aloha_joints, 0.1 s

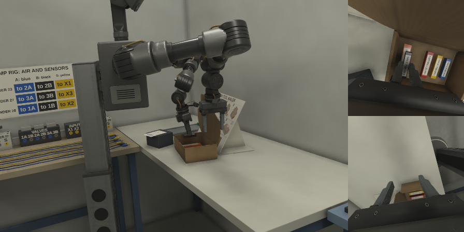R joints 102 23 -112 127 -66 -2 99, 405 -143 197, 0 7 -100, -100 -5 0, 66. L joints 88 19 -126 135 -70 -36 26, 362 191 95, 21 2 -98, 5 -100 -1, 17. Torso joints 878. Base. Camera 47 -1415 540, 14 97 -21, 98 -16 -7
[1.540, 0.331, -2.193, 2.348, -1.215, -0.637, 0.456, 0.15, 1.775, 0.395, -1.961, 2.213, -1.144, -0.042, 1.722, 0.60, 0.878, 0.000, 0.000, 0.000]

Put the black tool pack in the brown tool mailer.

[1.458, 0.351, -2.202, 2.277, -1.184, -0.699, 0.371, 0.00, 1.775, 0.396, -1.961, 2.215, -1.144, -0.043, 1.723, 0.60, 0.878, 0.000, 0.000, 0.000]
